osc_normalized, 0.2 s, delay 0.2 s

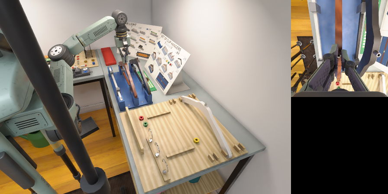R 592 411 218, 2 1 -100, 100 -4 2, 5. Base. Camera 376 -520 681, 27 73 -63, 93 -37 -3

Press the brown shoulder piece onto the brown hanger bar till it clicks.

[-0.001, -0.004, 0.050, 0.000, 0.000, 0.000, 0.99, 0.000, 0.000, 0.000]
